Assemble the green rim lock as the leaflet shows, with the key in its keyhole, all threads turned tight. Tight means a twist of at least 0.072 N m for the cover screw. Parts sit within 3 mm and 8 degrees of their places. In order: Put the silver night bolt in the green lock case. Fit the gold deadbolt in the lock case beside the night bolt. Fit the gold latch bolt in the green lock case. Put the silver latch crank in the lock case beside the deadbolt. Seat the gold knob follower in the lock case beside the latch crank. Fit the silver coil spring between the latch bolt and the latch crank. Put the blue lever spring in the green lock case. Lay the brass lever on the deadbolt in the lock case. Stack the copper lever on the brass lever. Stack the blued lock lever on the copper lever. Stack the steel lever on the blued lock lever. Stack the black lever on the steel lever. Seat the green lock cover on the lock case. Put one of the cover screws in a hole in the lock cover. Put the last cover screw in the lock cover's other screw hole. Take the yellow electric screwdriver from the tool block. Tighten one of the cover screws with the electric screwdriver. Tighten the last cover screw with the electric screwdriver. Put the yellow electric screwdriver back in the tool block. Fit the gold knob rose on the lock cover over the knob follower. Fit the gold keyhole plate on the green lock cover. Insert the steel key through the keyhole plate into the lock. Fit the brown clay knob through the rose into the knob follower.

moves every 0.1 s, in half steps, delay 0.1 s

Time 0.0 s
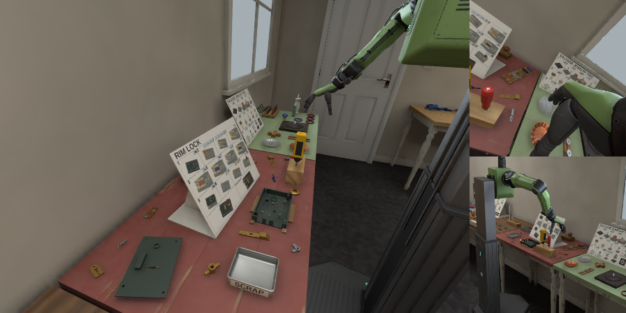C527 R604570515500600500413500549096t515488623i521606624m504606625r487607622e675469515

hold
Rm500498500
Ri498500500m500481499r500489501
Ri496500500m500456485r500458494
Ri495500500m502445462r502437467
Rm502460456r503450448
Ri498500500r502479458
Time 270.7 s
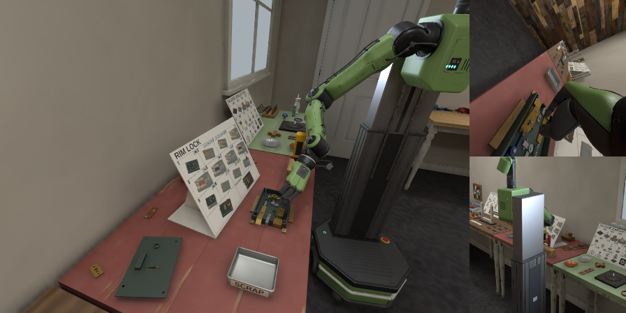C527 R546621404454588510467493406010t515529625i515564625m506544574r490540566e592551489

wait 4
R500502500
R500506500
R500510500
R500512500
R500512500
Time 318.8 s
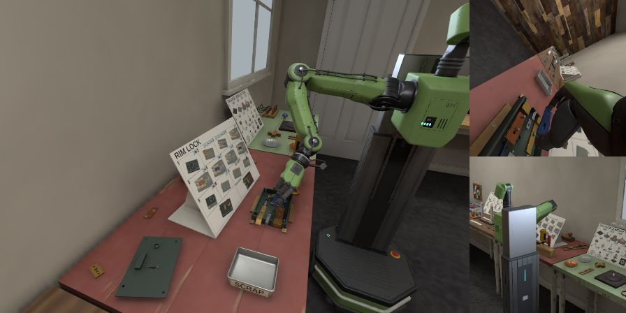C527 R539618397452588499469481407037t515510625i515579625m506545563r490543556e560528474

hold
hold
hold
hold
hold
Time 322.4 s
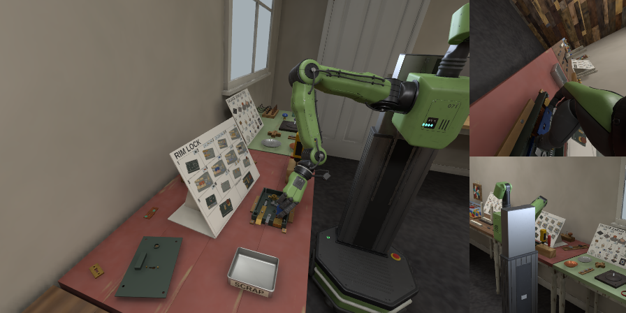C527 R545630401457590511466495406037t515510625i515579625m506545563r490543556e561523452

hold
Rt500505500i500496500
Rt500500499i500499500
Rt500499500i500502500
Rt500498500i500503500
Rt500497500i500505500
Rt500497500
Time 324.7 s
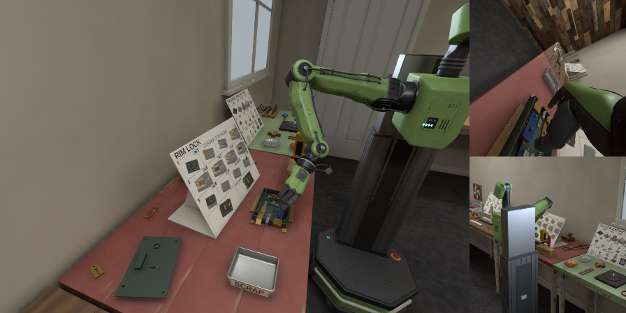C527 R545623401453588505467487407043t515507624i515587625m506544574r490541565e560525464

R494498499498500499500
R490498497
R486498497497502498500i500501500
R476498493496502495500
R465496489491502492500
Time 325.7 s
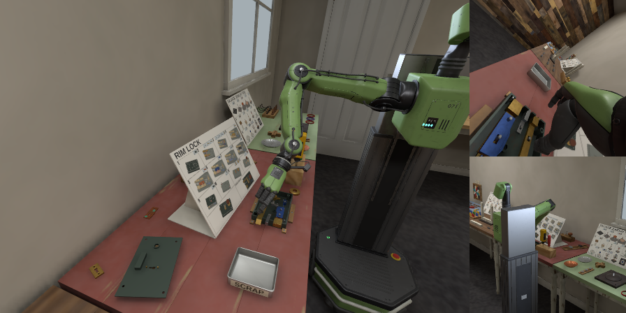C527 R522622398472596492460481410048t515504624i515590625m506544574r490541565e560528473

R434490522490496473500
R441488531493496473500
R449486537496494470500
R459482543499494469500
R467478546503494471500
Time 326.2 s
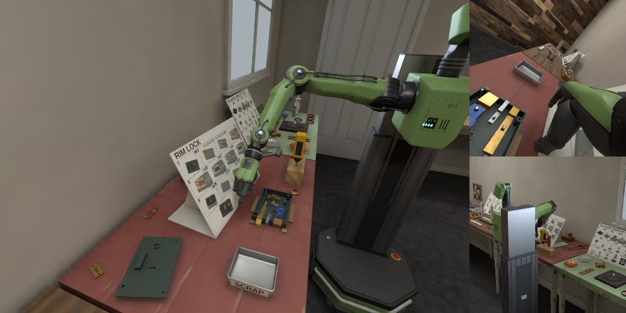C527 R510619405496599487460486409048t515504624i515590625m506544574r490541565e560530475

R476474546505492471500
R485470547507492472500
R492474539508494477500
R497480529507496483500
R501488514
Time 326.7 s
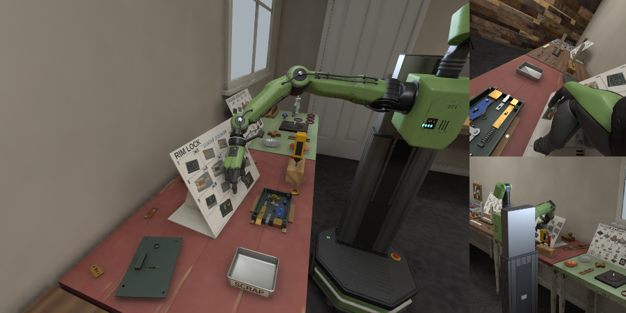C527 R506612416518598493464499407048t515504624i515590625m506544574r490541565e560530472

hold
hold
hold
B498500501
B491500504
B482500509
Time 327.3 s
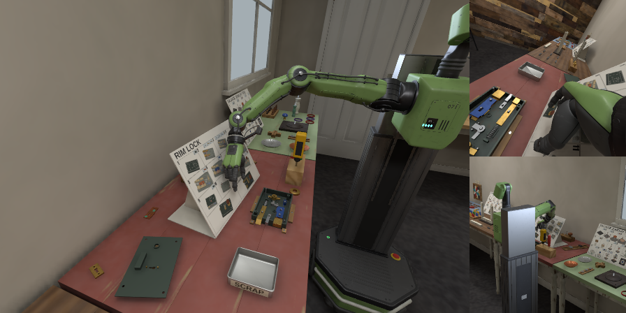C527 R507612416519598493464501407048t515504624i515590625m506544574r490541565e560530472

B471500514
B462499518
B453499522
B445499525
R502498501 B439499528
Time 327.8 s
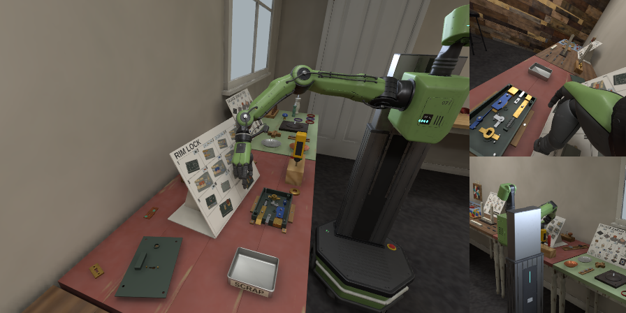C527 R517612424519598495471501404048t515504624i515590625m506544574r490541565e567530483

R503498502500500500500 B434498532
B430498534
B427498534
B426498533
B427498534
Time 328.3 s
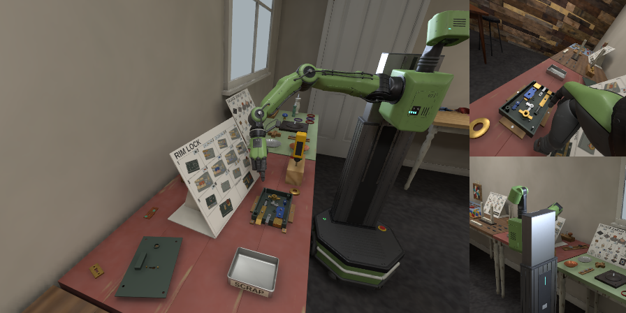C527 R534612438520598497482501402048t515504624i515590625m506544574r490541565e576530502

B429498533
B432498532
B438498530
B444498526
B451499522
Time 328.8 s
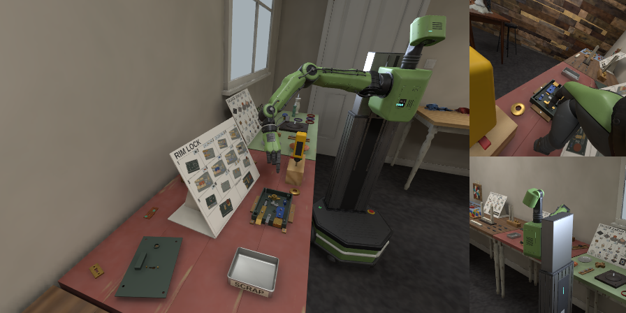C527 R550612454520598499494501400048t515504624i515590625m506544574r490541565e583530521

R499500497 B459499517
R499500502 B469499514
B479499510
R499502497 B489499504
hold
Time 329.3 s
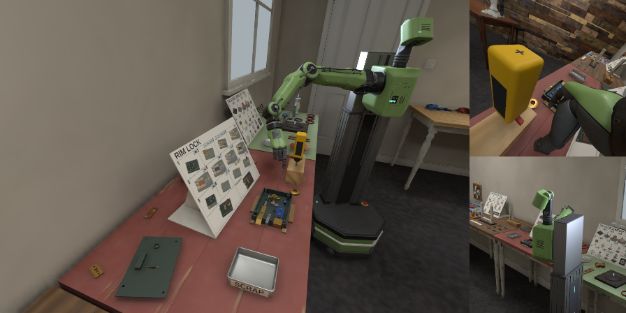C527 R554612460520598500498501400048t515504624i515590625m506544574r490541565e586530530

hold
hold
hold
R502498501
hold
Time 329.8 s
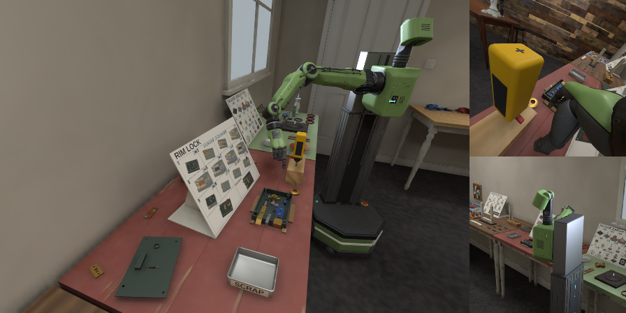C527 R554612460520598500498501400048t515504624i515590625m506544574r490541565e586530530

hold
R497510517505504496500 B500500500
R492522534509506492500
R483534557516512488500
R474536570519518488500
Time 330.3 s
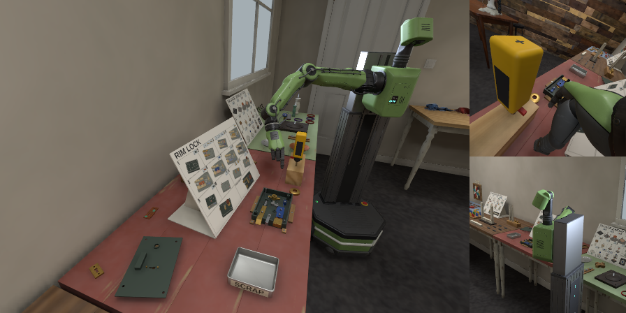C527 R552616467525597505493507400048t515504624i515590625m506544574r490541565e585532531

R463536580519524488500
R454534584517526491500
R442528585513530498500
R434520580511532504500
R427514571508534509500
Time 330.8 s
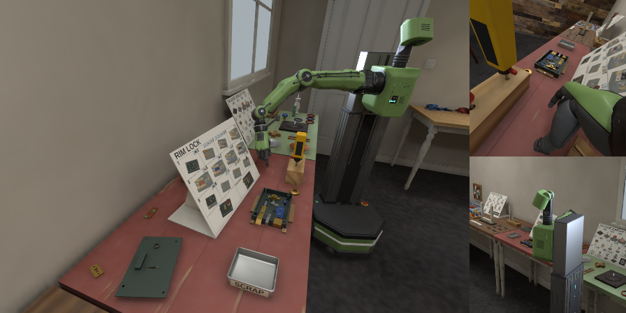C527 R540624488532594510470520407048t515504624i515590625m506544574r490541565e584539537

R426508561504532514500
R428504553500530516500
R435502546499526518500
R446500534498522515500
R461500524499514513500
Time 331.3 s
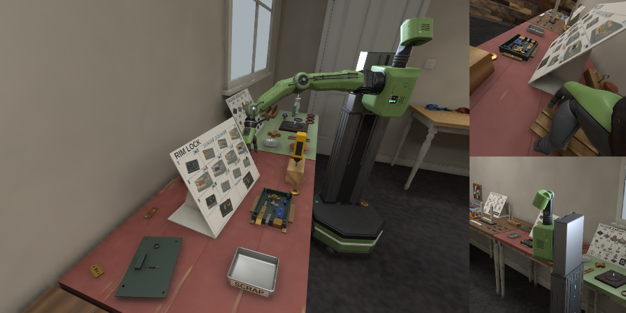C527 R522625500522597504446516417048t515504624i515590625m506544574r490541565e583542543

R480500511499508509500
R494500503
R500500500500500500500
hold
R500498500500500500500
R491498504495502504500
R478498510491506508500
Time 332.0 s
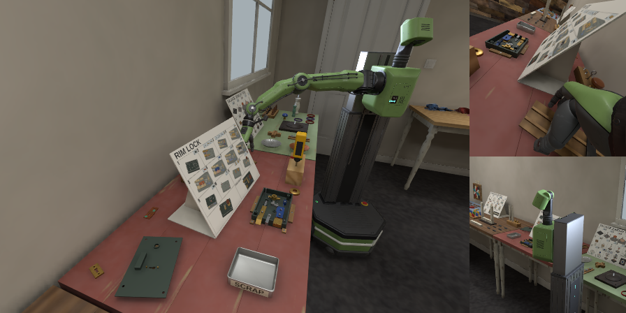C527 R519625502519598502442513419048t515504624i515590625m506544574r490541565e583543544

R466508520488510516500
R461516524487514523500
R474528517495510520500
R491532504504506516500
R501526498509502512500
